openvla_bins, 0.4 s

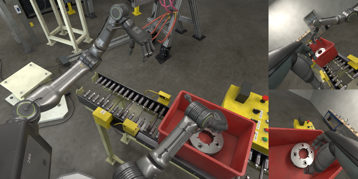R 333 166 825, 2 55 83, 96 -23 13, 78, tips 18 -4 148, 25 95 149, 5 89 150, -15 94 144, -23 40 74. L 43 -162 914, 21 75 63, -70 -33 63, 85, tips 20 35 137, 29 -74 145, 8 -62 139, -14 -71 140, -22 -40 74. Camera 971, -2 -63 -77

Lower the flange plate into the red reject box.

127 112 102 129 127 125 176 128 128 128 128 128 128 128 128 128 128 128 128 128 128 128 128 128 128 128 128 128 189 128 128 128 128 128 128 128 128 128 128 128 128 128 128 128
